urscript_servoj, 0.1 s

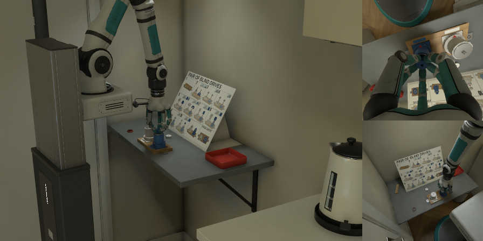R joints -10 26 142 0 12 -3, 371 54 98, 0 0 -100, 97 23 0, 21, tips 0 -20 146, 17 -6 146, 10 15 147, -11 15 146, -19 -6 146. Torso joints 787. Base. Camera -678 -1673 792, 53 79 -31, 83 -56 -1
servoj([-0.1708, 0.4464, 2.4757, -0.0055, 0.2167, -0.0560])
rq_move(221)
set_thumb([0.000, -0.020, 0.146])
set_index([0.017, -0.006, 0.146])
set_middle([0.010, 0.015, 0.147])
set_ring([-0.011, 0.015, 0.146])
set_little([-0.019, -0.006, 0.146])
set_torso([0.787])
set_base([0.000, 0.000, 0.0000])

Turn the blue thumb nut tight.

servoj([-0.1702, 0.4498, 2.4738, -0.0114, 0.2177, 0.4117])
rq_move(244)
set_thumb([0.000, -0.012, 0.142])
set_index([0.006, -0.001, 0.140])
set_middle([0.002, 0.004, 0.140])
set_ring([-0.004, 0.006, 0.140])
set_little([-0.006, -0.003, 0.140])
set_base([0.000, 0.000, -0.0002])
